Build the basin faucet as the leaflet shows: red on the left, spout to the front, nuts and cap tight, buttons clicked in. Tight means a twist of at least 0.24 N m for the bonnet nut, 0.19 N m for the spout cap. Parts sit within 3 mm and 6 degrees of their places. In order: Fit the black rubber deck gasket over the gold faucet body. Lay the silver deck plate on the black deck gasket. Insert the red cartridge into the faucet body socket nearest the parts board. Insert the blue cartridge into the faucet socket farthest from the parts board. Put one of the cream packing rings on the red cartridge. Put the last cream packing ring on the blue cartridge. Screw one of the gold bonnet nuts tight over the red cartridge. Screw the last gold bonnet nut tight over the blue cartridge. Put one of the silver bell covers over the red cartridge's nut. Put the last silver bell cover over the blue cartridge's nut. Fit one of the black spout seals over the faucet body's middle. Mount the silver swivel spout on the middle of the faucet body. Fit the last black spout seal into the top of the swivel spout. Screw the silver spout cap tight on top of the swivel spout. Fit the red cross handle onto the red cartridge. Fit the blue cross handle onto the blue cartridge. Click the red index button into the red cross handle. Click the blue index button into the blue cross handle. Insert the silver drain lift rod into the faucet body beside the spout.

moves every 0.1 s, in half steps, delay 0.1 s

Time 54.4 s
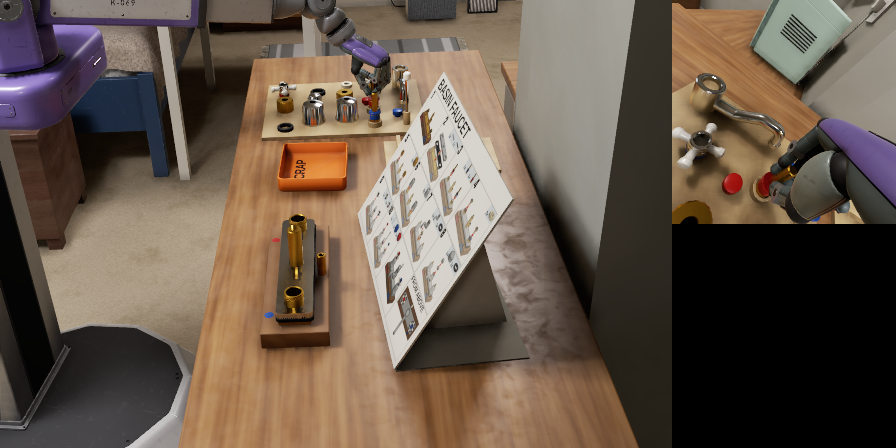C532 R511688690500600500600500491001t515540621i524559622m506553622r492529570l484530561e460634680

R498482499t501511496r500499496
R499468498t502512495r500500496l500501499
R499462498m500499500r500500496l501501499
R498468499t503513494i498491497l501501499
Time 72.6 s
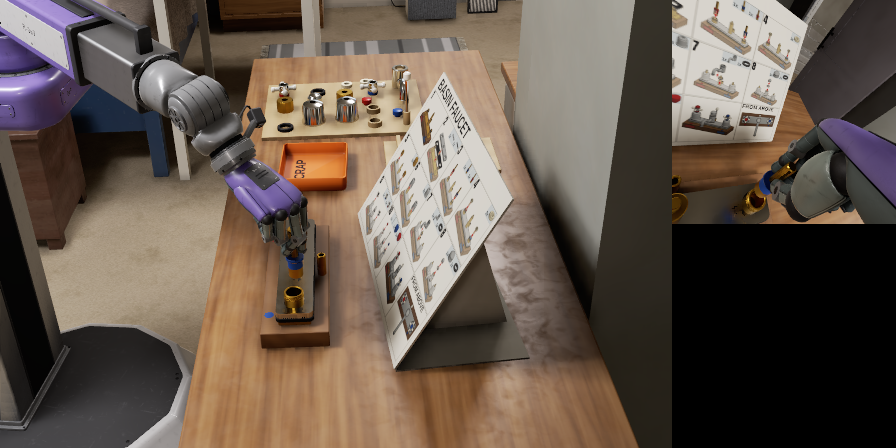C532 R476668506508600501578495437000t515542621i524562623m505550620r492528564l483531557e432618540

R498516499
hold
hold
hold
hold
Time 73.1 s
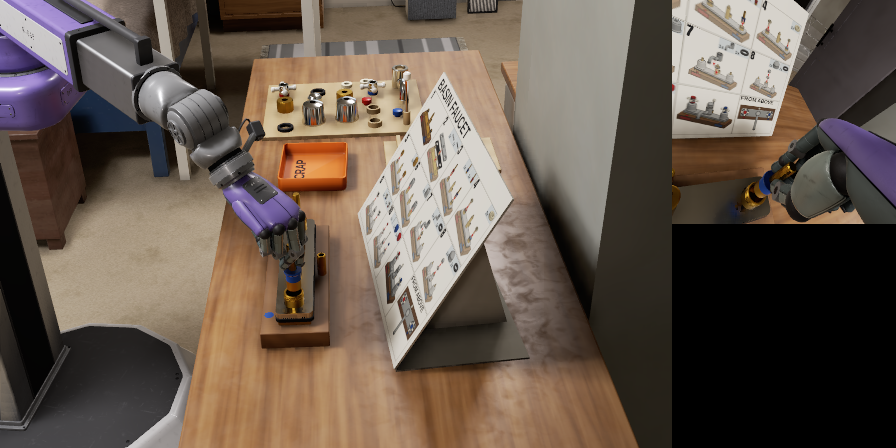C532 R475672505508600501577495437000t515542621i524562623m505550620r492528564l483531557e431621538

R499498502
hold
R499498502
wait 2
R498500501501500502500
R498504501
R498510501501500502500
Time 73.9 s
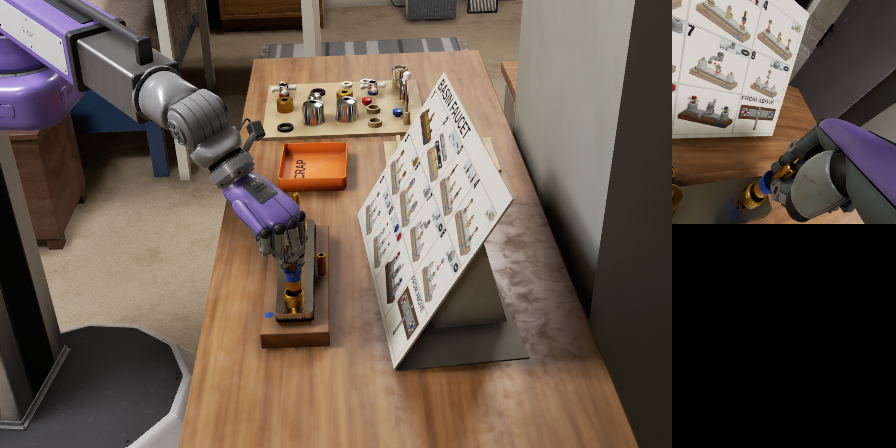C532 R475672505507600501577495437000t515542621i524562623m505550620r492528564l483531557e431621538

R498512501
R500512500
R501510502
R499506502
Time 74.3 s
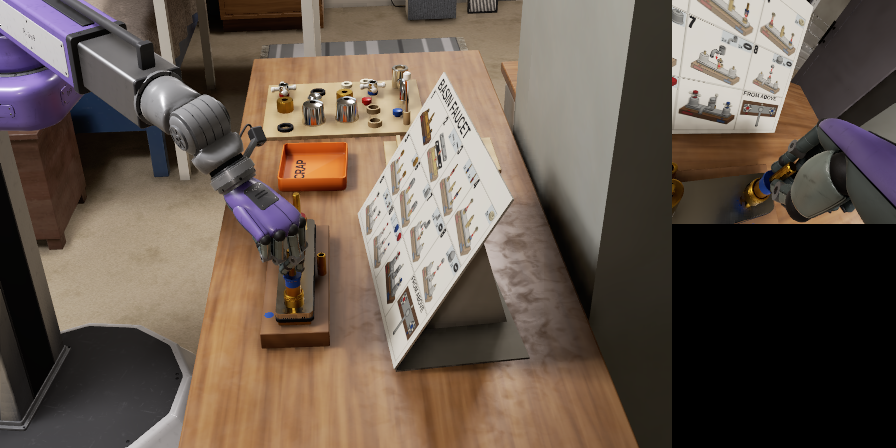C532 R475674505506600502577496437000t515542621i524562623m505550620r492528564l483531557e432623538

hold
R498498501
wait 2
R498510501
R498522501
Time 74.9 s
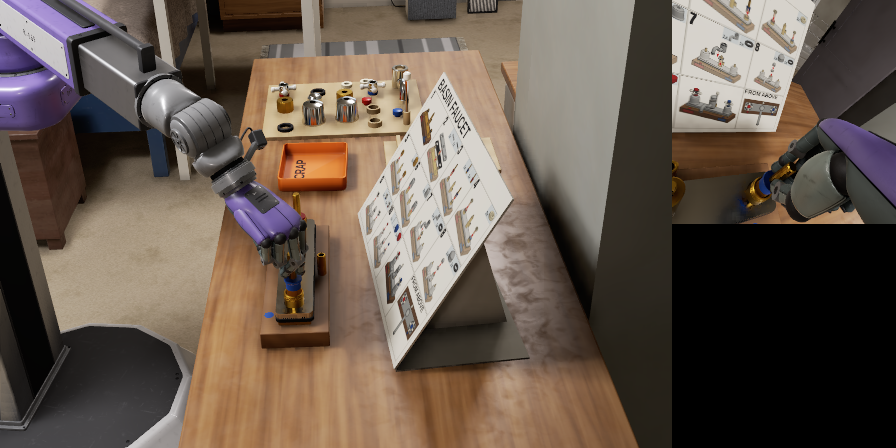C532 R475675505506600502577496437000t515542621i524562623m505550620r492528564l483531557e432624538

R498526501
R500520500t504510496i498491497
R501512502
hold
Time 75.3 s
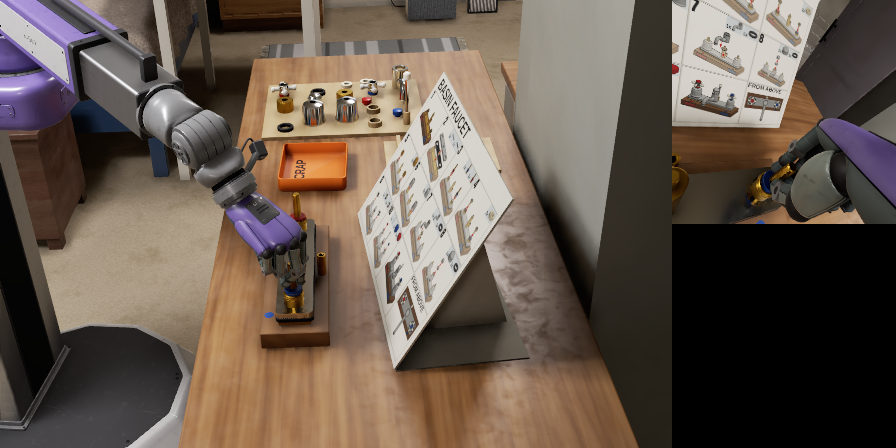C532 R475680505506600502577496436000t515542621i524562623m505550620r492528564l483531557e432628538

hold
R498498501
hold
R498500501t501505498i499495499m500499499r500500499l501500500
